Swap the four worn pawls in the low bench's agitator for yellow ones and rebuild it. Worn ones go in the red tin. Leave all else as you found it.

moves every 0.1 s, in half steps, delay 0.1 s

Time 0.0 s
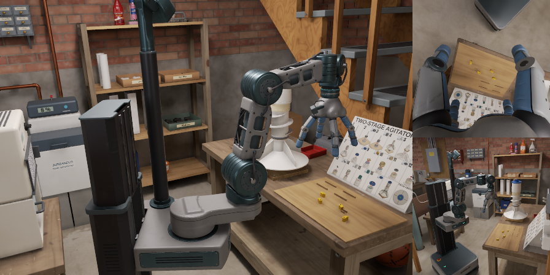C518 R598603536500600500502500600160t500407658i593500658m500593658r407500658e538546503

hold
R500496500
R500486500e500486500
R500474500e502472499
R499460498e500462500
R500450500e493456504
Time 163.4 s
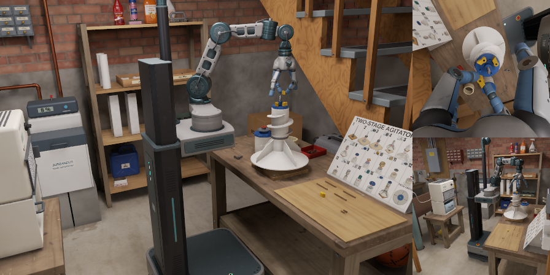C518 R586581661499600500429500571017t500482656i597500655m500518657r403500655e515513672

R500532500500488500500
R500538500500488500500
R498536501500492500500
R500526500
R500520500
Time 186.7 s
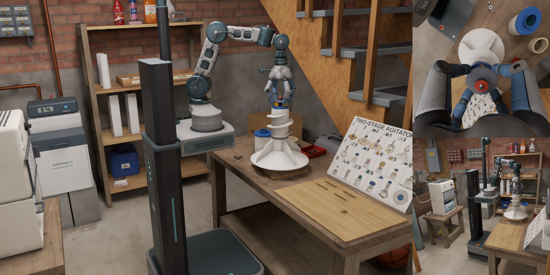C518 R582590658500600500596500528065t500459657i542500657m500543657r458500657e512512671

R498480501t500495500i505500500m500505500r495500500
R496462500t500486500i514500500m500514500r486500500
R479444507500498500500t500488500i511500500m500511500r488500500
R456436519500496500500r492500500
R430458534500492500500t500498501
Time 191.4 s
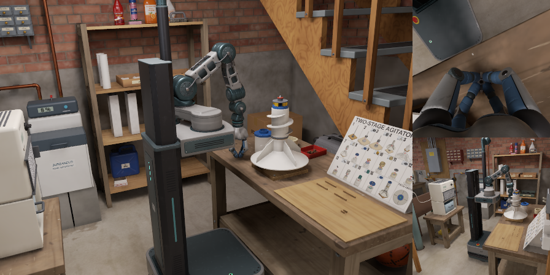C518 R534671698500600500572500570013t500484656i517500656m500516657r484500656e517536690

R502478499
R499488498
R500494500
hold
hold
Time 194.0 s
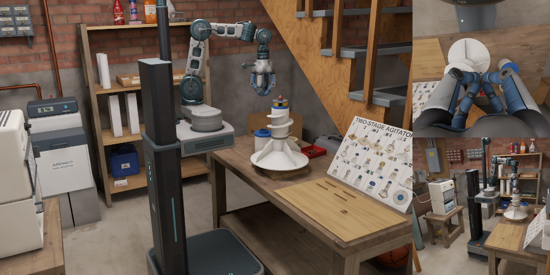C518 R567580670500600500542500591013t500484656i516500656m500516656r485500656e496509673

R569462442500488500500
R565486444500490500500
R546512459500494500500
R523528480
R506526494t500508496i488500494m501486493r511500494
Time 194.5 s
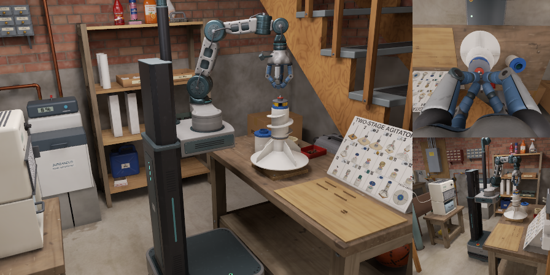C518 R582575658500600500535500594013t500484656i516500656m500516656r485500656e511511672

R502514499t500509495i486500493m501484492r513500493
R500506500t500508496i488500494m501486493r511500494
R500502500t500506497i490500495m501489494r509500496e497506495
hold
hold
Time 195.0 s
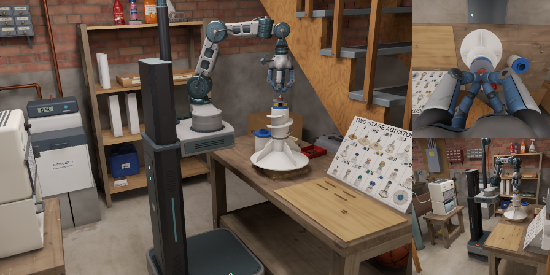C518 R582578658500600500535500594013t500484656i516500656m500516657r484500656e511512671

hold
R500510500
R500516500500498500500
R500516500
R500512500
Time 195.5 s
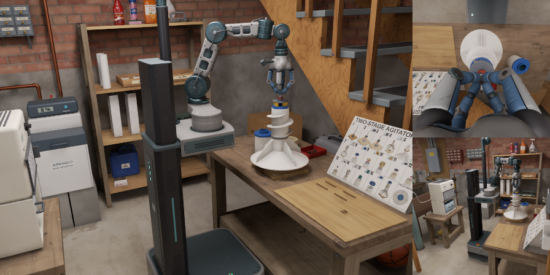C518 R582580658500600500534500594013t500484656i516500656m500516657r484500656e511512671

R499510498
R500510500500504500500
R500506500500526500500
R500502500500550500500t500508496i489500494m501486493r511500494
R502500499500576500500t500509496i487500493m501485492r513500493
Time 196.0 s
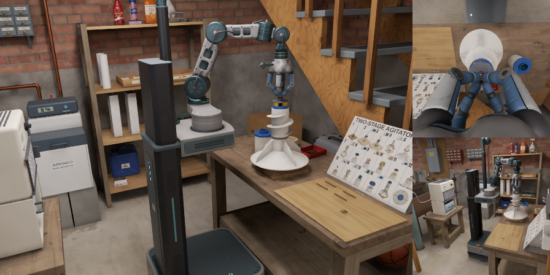C518 R582583658500600500546500589013t500484656i516500656m500516657r484500656e511512671

R502500499500598500500t500508496i489500494m501486493r511500494
R502500499500606500500t500509496i487500493m501485492r512500493
R502500499502608499500t500510495i485501492m501483491r514501492
R502500499502608499500
R502498499500608500500e499502498
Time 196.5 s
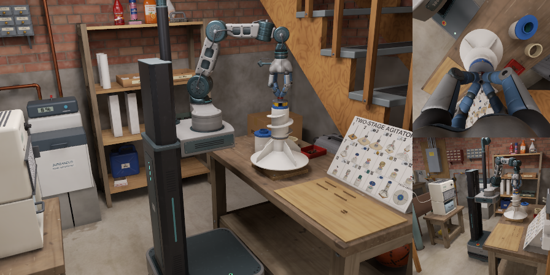C518 R582583658500600500598500518013t500484656i516500656m500516656r485500656e511511672

R502498499500606500500
R502498499502606499500
R502500499502608499500
R502498499500604500500
R502498499500588500500
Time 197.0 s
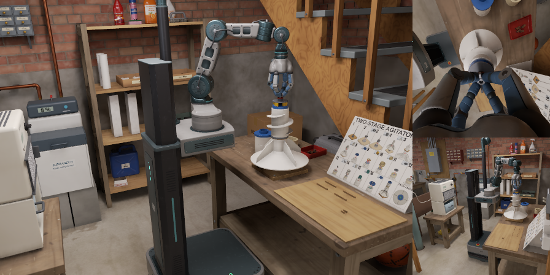C518 R582583658500600500569500427013t500484656i516500656m500516656r484500656e511510672

R502498499500566500500
R502498499502536499500
hold
R502498499500502500500
hold
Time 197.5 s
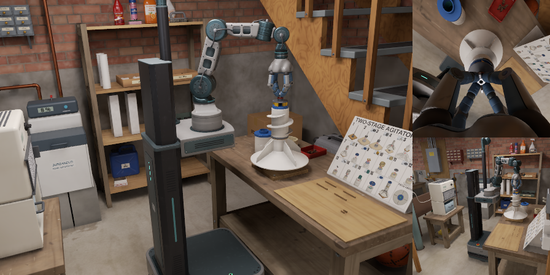C518 R582583658500600500534500406013t500484656i516500656m500516656r484500656e512510672

hold
Rt500508497i489500495m500488494r511500495
R502496499t500503499i496500498m500496498r504500498
Rt500499500i501500500m500501500r499500500
Rt500497500i503500500m500503500r497500500
R498496505t500495500i505500500m500505500r495500500
R495496516t500482500i518500501m500518500r482500500
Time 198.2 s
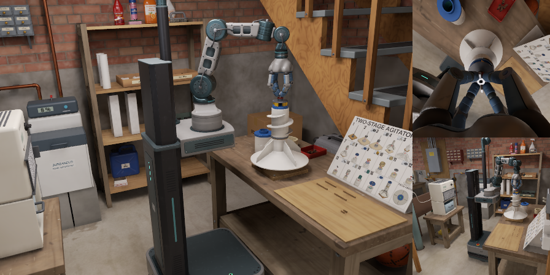C518 R582582658500600500534500406018t500481657i518500656m500518657r481500657e511510673

R491496525t500474500i525500501m500526501r475500501
R487496526500498500500t500480500m500521500
R480498513500492500500m500512500
R471498505500486500500i505500500
R463500507500482500500
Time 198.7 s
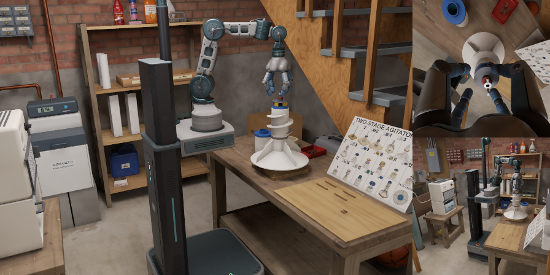C518 R578581662501600500538500407069t500456657i543500657m500544657r457500658e506509674

R458500519501478502500
R466500530501476502500
R483500536498474501500
R503500535498474501500m500495499
R520500528500474500500m500493499
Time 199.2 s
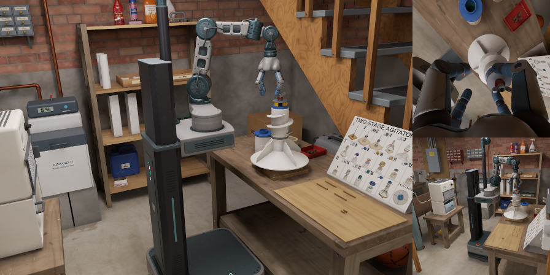C518 R570581668500600500556500417075t500455657i544500657m500549658r456500658e500508675

R537500514502472499500m500493499
R540502494500472500500e537512496
R534502475500474500500
R521502459502474499500m500504501
R506502449502474499500m500506501
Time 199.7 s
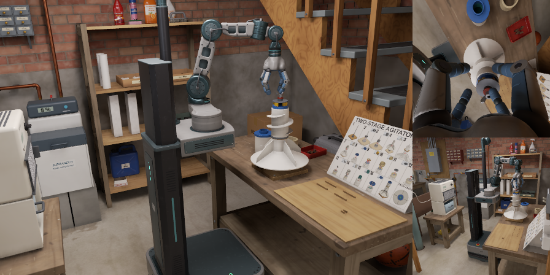C518 R578581668500600500574500433063t500455657i544500657m500537656r456500658e507510674

R487502448500474500500m500509502
R467500456500476500500m500509502
R456498469500476500500m500507501
R453500489498476501500
R456500508498476501500m500499500
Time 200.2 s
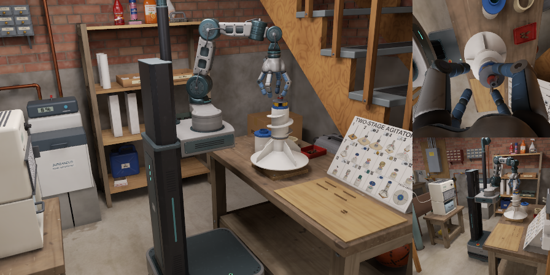C518 R571582657501600500589500453075t500455657i544500657m500550658r456500658e500508673

R470500523498476501500m500496500
R486500533501476502500m500493500
R506502536501474502500m500491499
R526502536500470500500m500492499
R538502516500470500500
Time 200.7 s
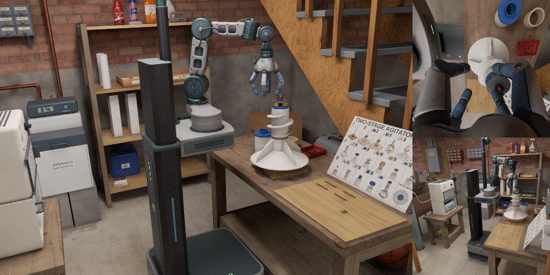C518 R567582663500600500596500474070t500455657i544500657m500544658r456500658e497508674

R541502496500474500500
R529502491500484500500m500504500
Rm500506501
R502500499m500508501
Rm500508501
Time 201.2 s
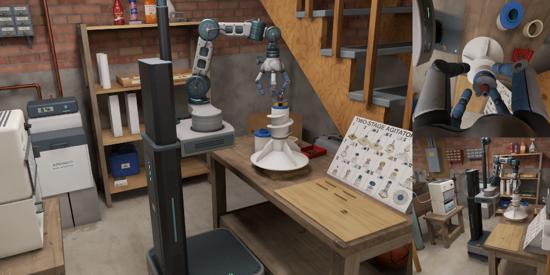C518 R573582664500600500599500489065t500455657i544500657m500539656r456500658e502509674

Rm500508501
R508500489500496500500
R518500470500486500500m500507501
R517500452500478500500
R503502446501474502500m500505501e512506484
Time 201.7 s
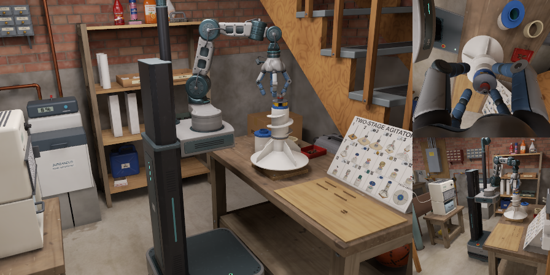C518 R576582660500600500600500496071t500455657i544500657m500546657r456500658e505509673

R485500451500474500500
R468500463500476500500m500500501
R462500480500476500500m500497500
R460500497498476501500m500495500e466490512
R466500512498476501500m500492499e471490518
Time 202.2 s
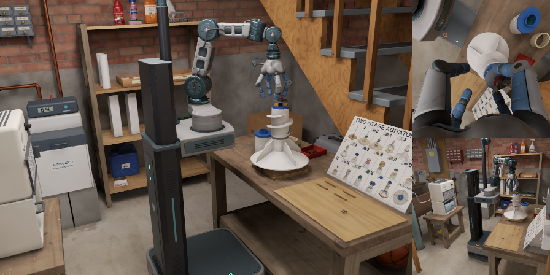C518 R571582650501600501598499518078t500455657i544500657m500552659r456500658e502509671

R481502528498474501500m500491499
R496502539499472503500m500491499
R514500538501472502500m500495499
R534502525501472502500
R549502505500472500500
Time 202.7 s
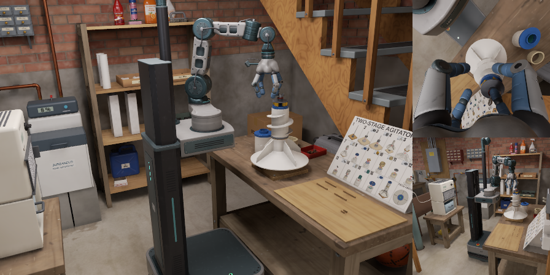C518 R568582657500600500591500542064t500455657i544500657m500539657r456500658e500508673

R549502489500474500500m500505501
R544502472500474500500m500508502
R532502455500476500500m500510502
R516502446500476500500m500508501
R495500448499476498500m500504500
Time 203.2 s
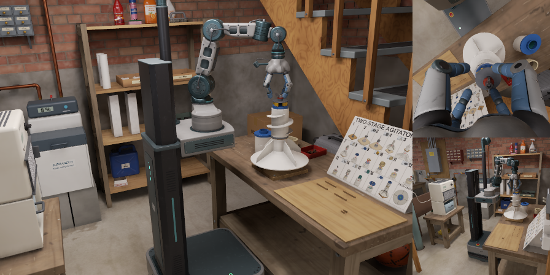C518 R578582651499600500577500563072t500455657i544500657m500546658r456500658e510510671

R478500460499476498500
R467500477500476500500m500497500
R466500496500476500500m500494500
R470500516500476500500m500491499
R478500535499472503500m500491499
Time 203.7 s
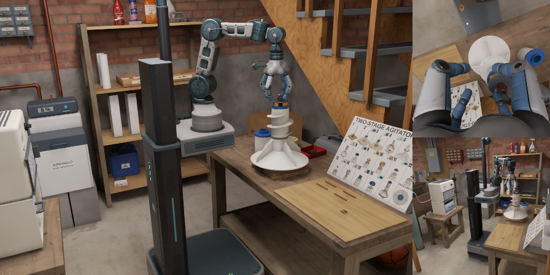C518 R573582644501600500562499579075t500455657i544500657m500549658r456500658e505509671

R497500540499472503500m500494499
R519502540500472500500
R532502530500474500500m500503501
R538502520500478500500m500506502
R536502508500484500500m500508502
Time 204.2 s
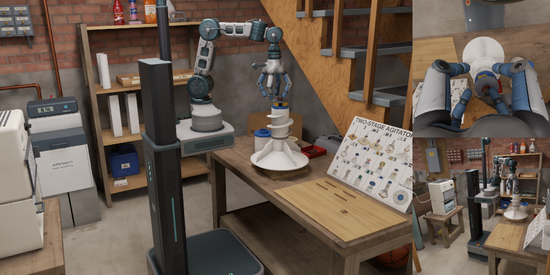C518 R575582652500600500541500591062t500455657i544500657m500537656r456500658e507509671

R530502500500490500500m500509502
R519500497500494500500m500508501
hold
Rm500503500
hold
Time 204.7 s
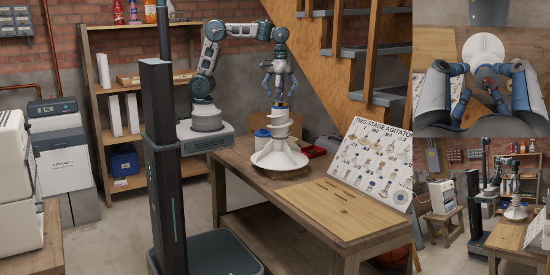C518 R580583653499600500534500594073t500455657i544500657m500547658r456500658e511510671

Rm500500499
Rm500499500
Rm500498500
hold
Rm500497500
R502500504500490500500
R505502513500472500500m500496499
R510504522500460500500
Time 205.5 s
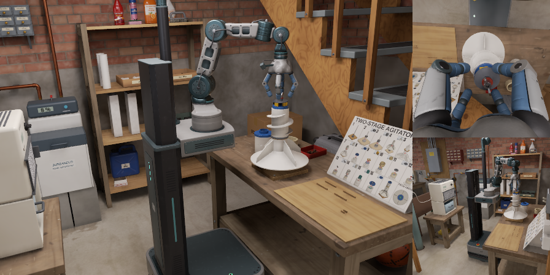C518 R581583654500600500525500597071t500455657i544500657m500545658r456500658e511510671

R509504525500456500500m500499500
R506504519500466500500t500511500i489500500m500488500r512500500
R503502510499484498500
R501502502t500512500i488500500m500488500r513500500
Rt500512500i488500500m500488500r513500500
